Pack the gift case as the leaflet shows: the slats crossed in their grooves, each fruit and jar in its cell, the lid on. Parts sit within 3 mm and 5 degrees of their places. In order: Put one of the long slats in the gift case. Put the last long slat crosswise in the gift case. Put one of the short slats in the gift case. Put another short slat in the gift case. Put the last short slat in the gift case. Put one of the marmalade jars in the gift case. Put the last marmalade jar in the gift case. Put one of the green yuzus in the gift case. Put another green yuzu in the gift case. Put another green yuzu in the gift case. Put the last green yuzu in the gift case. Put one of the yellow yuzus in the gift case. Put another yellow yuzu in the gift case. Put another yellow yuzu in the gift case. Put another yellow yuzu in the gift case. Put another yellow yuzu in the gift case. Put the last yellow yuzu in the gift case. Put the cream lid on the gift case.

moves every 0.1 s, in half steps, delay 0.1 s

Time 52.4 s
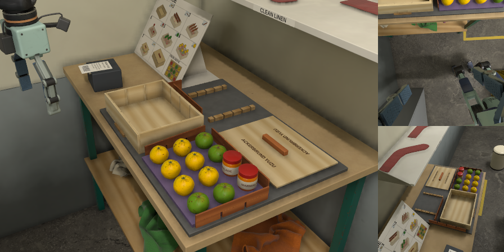C533 R415609446500600500566500425138e408508365

hold
B502501499
B506505497
B511510495
B517516492
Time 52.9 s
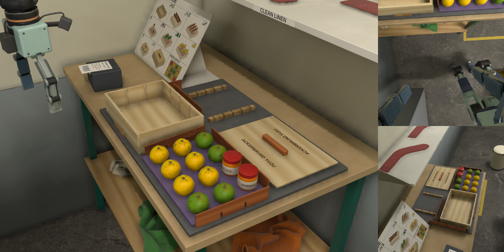C533 R416609448500600500566500425138e408508366

B522520489
B527524487
B531527485
B535530483
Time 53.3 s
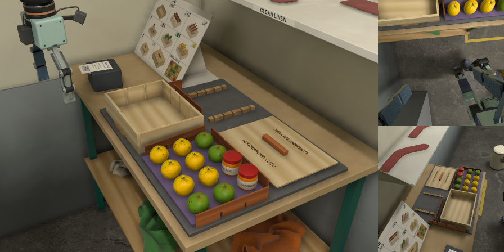C533 R422609461500600500563500422138e411508378

B537533482
B539535481
B540535481
B541535481
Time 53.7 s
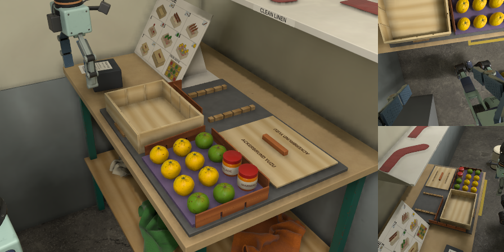C533 R433609484500600500558500419138e418508404

B540535481
B539534481
B536532482
B533529484
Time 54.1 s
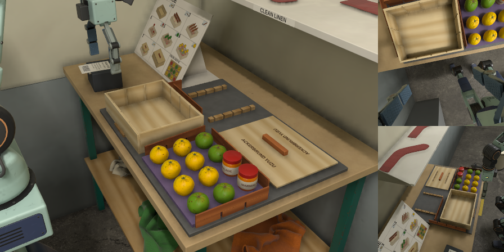C533 R445610503500600500553500415138e425508425

B530526486
B525522488
B520518490
B515514492
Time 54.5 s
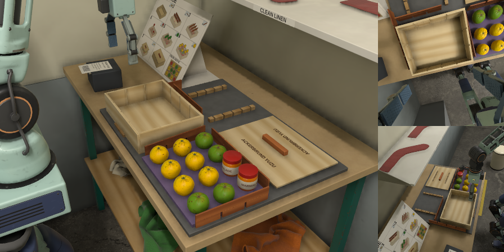C533 R454610516500600500550500413138e430508438

B510509495
hold
hold
hold
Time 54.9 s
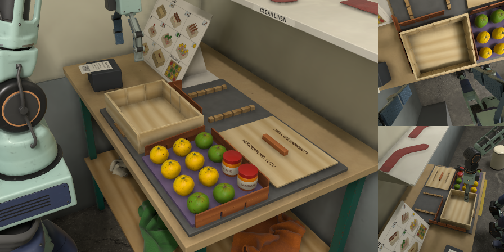C533 R456610519500600500549500413138e432508442

hold
hold
R510490493500490500500
R524482485497478499486
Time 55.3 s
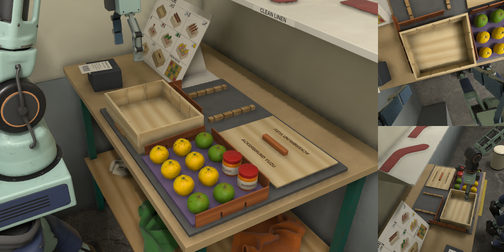C533 R456609519500600500550500413138e431508441

R552486469496466500500
R576496456494458501467
R580504454494462501500
R571512458494468501469
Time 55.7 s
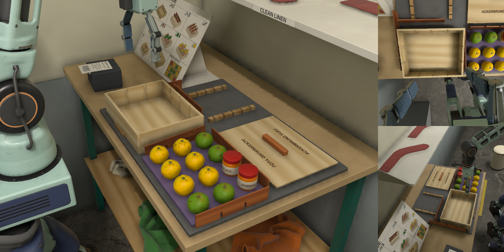C533 R468607511500600497571498430107e433507439

R562516462496472500500
R556518465496474500465
R551518467496476500500
R548520471496476500469
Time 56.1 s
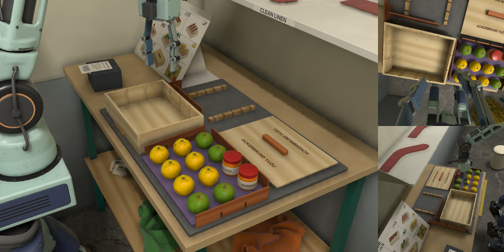C533 R483611502500600493586496449062e440509438

R547522474496476500500
R546526472496476500464
R550532470496474500500
R554536468496470500479
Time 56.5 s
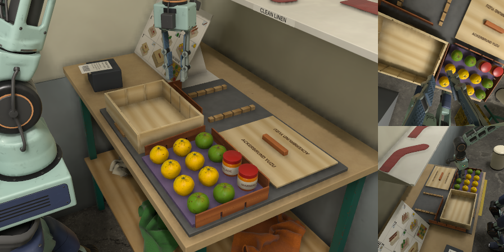C533 R492616497501600490593495464024e444511439

R564546461496464500500
R573556457496460500500
R581562451494456501500
R586564449494454501500
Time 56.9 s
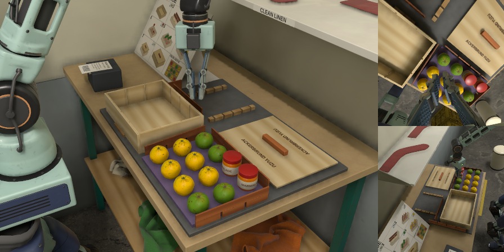C533 R507627488504599487600495492010e453514439

R585566450494456501500
R585566450493456499500
R580568454493454499500
R569570459494456501500
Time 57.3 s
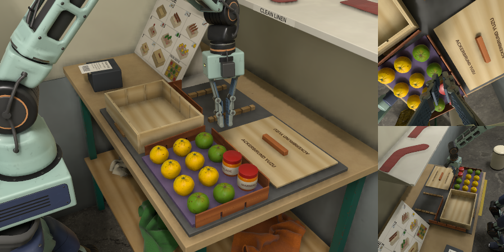C533 R528643476508598483595498531010e470525438

R545562473494464501500
R523546487496474500500
R505522497
R502508499500496500500
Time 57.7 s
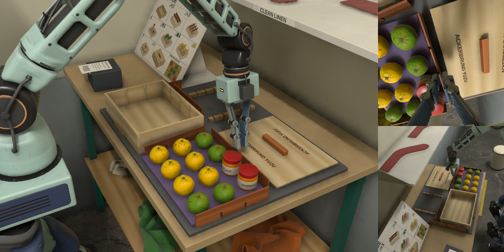C533 R534654472510598482588500548010e476531438

hold
hold
R494508501
R491518500
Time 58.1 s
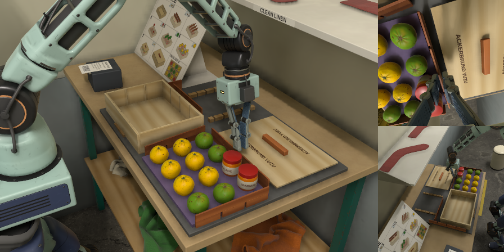C533 R534655472510598482587500549010e477532438

R496524500
R500524500
R500522500
R500518500
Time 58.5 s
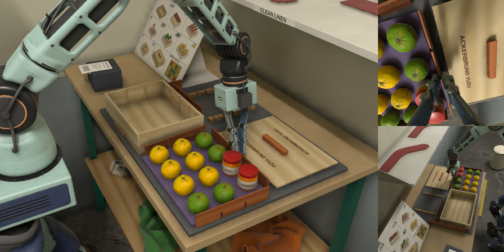C533 R533659472510598482587500549010e478533439

R500512500
hold
hold
R498500501500500500490
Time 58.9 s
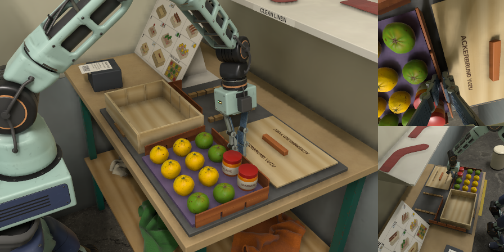C533 R533661472510598482587500549010e479534439

hold
hold
hold
hold
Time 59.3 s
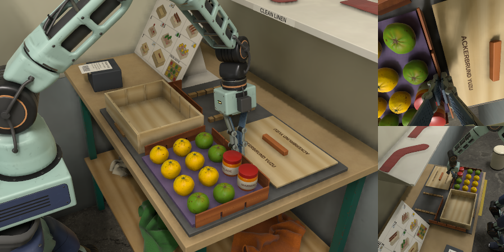C533 R533661472510598482587500549003e479534439

hold
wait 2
R500484500
R500464504e490484487
R491448519502500499500
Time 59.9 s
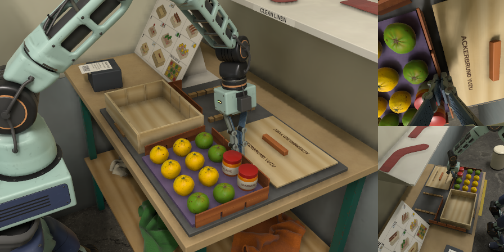C533 R533660472510598482587500549003e478534439

R480442538504500500500
R463444563506500499500
R452454582509500500500
R440462590507498501500
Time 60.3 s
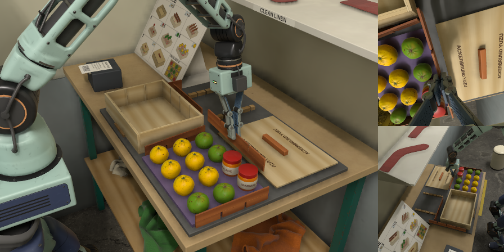C533 R527647483511598486587497549003e471527440

R431468585504500500500
R424470579500500500500
R417472574496500502500
R411478570494500501500
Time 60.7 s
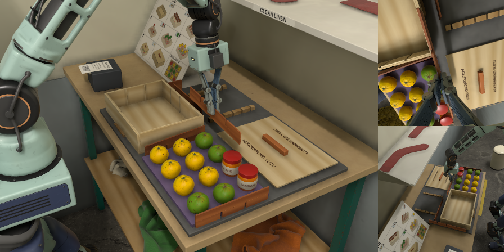C533 R514641499511599488587496549003e466524445

R406486568494502501500
R408492567494500501500
R411498570496500502500
R417508568496500502500
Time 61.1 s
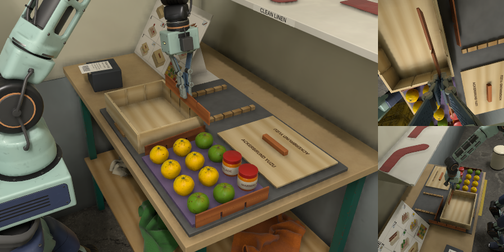C533 R494637514511598484587499549003e459524455

R423516562
R444524546
R469524528e504518522
R488516512
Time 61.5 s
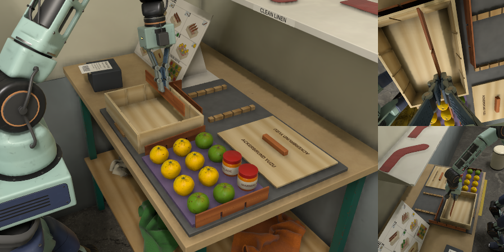C533 R477641528511598482587500549003e456529466

hold
hold
hold
hold
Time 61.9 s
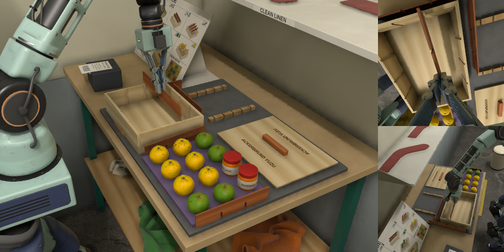C533 R477642529510598482587500549003e456529466

R503504501503500501500
R504508500505500502500
R503508501505500502500
R500508500504500503500
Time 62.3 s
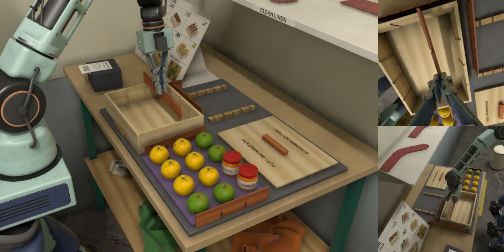C533 R477643529509598485587500549003e457529465

R497506499
R496504497501502502500
R494504496
R496502495
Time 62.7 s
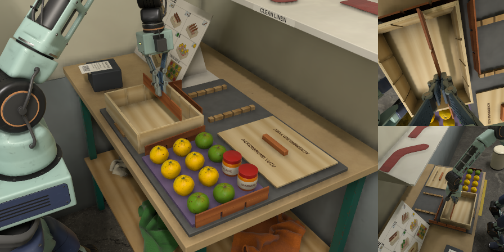C533 R477644528508599485587500549003e457529465

R498504496
R503506496497500499500
R505506497
R504506500496500497500
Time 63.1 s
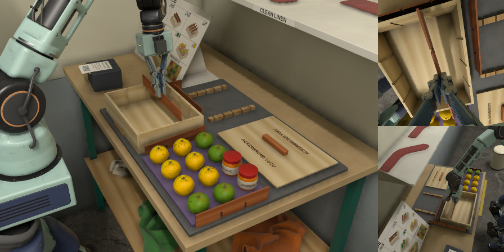C533 R477645528509598485587500549003e458529465

R504504500496502497500
R506504499
R506504499499504498500
R504504500500504500500
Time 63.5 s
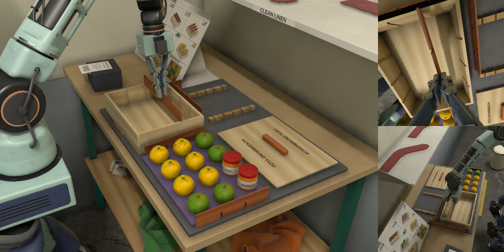C533 R477646528509598483588500548003e458530467

R503506501500502500500
R499508503499500498500
hold
hold
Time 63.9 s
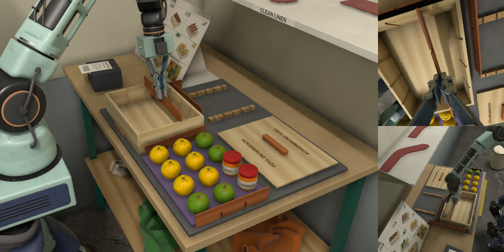C533 R477647528510598483588500548003e458531467

hold
R498502501497500499500
R497506504497502499500
R499516503497502499500
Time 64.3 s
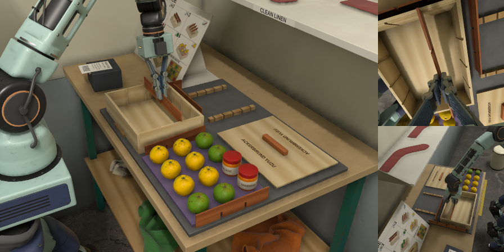C533 R477647528510598482588500548003e458531468

R500524500
R500532500
R500536500
R500536500
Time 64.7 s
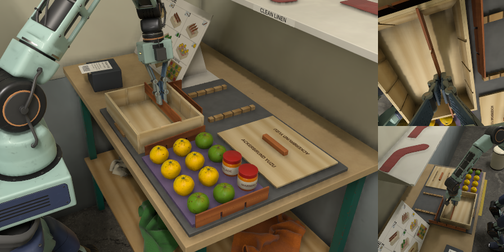C533 R477653529510598481588500548003e458534471

R500532500
R500526500
R500520500
R500510500
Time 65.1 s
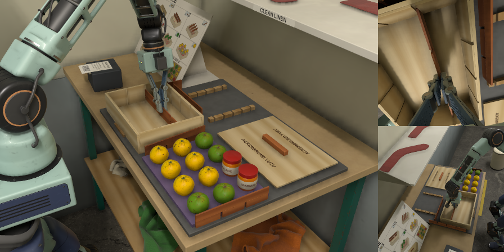C533 R477659529510598481588500548003e459537473

R500504500500500500510
R500504500500500500509
hold
hold
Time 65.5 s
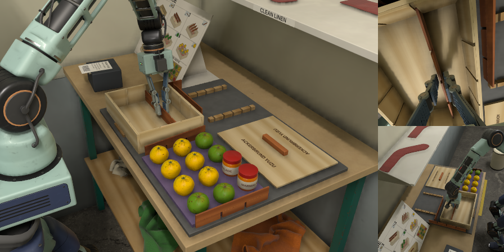C533 R477660529511598481588500548015e460538474

hold
hold
R500480500
R500460500500498500500
R498458501498490501500
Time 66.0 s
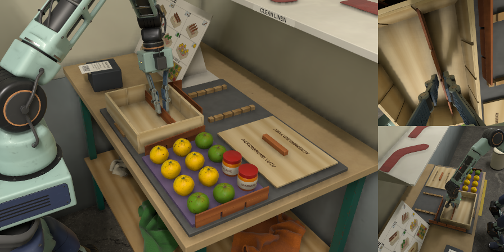C533 R477656529511598481588500548015e459536472

R497466504496480502500
R494466516493466503500
R490458527488454503500
R485458538486448504500
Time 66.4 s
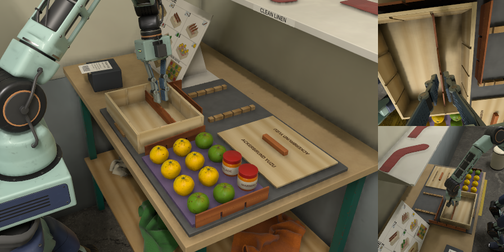C533 R476649531513597479576504564015e458534471

R480462547484448503500
R477466555484448503500
R475472560484448503500
R473482561486446504500
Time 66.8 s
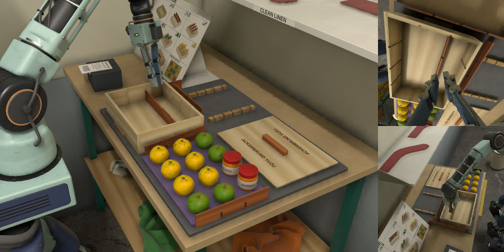C533 R472641542519595474545515588015e455539478

R473492561486446504500
R474500563488446503500
R476508562490446502500
R478516557491446504500
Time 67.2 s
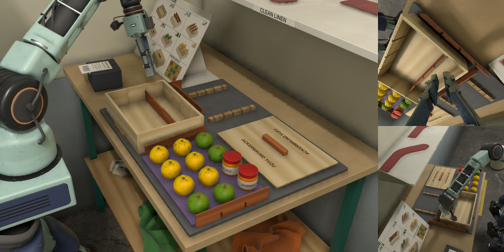C533 R466639556527593474506525597015e450548488

R478524552491446504500
R483532543490448502500
R486534531490452502500
R493528519490462502500
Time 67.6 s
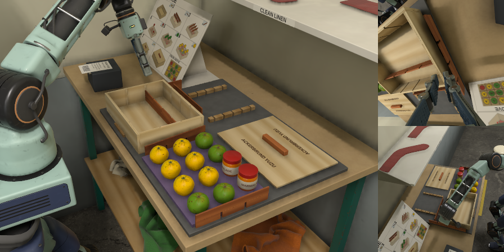C533 R461645566533592479467533589015e444557496

R497520508493474503500
R499510503
R500504500500496500500
Re506502499
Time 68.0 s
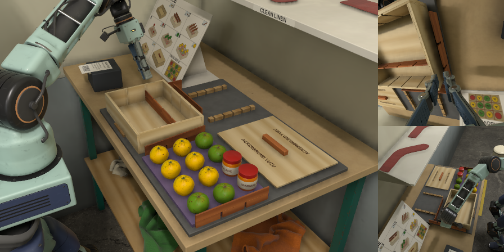C533 R461648568536591480453536581015e443560498

hold
R502500499
R500500500
R498510501
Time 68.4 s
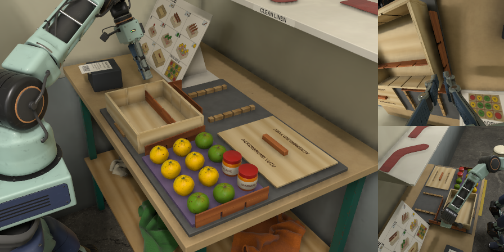C533 R461648568536591480453536581015e444560497

R498520501500502500500
R498526501
R499526503500502500500
R498526501
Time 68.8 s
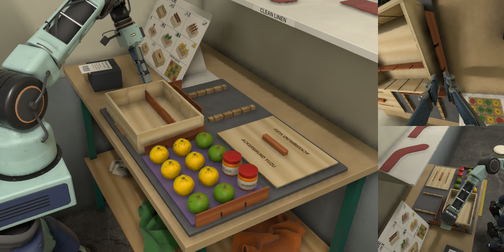C533 R460653568535591480454536581015e444562498

R498524501
R501518502
R499516503
R496510506509500505500
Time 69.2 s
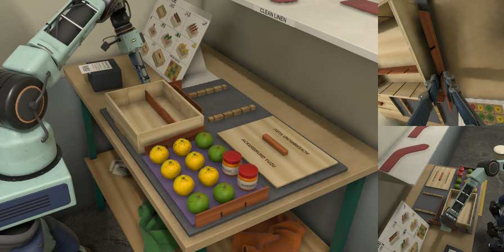C533 R460657568535591480454536581015e444565500

R493504510515500508496
R499504503515500508500
R503510496515500508497
R505510496515500508500
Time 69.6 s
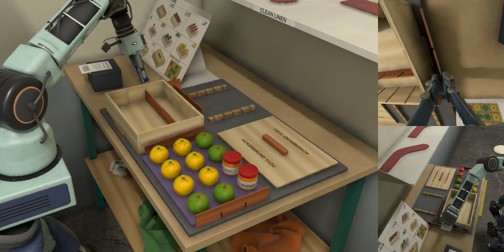C533 R460660569530595490452524585010e449560495

R504506494512500507500
R500506496
hold
hold
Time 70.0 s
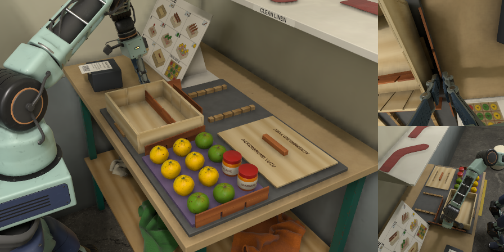C533 R460661568527596495452518586010e452557492

R500500500501500502490
hold
R500500500500500500500
hold
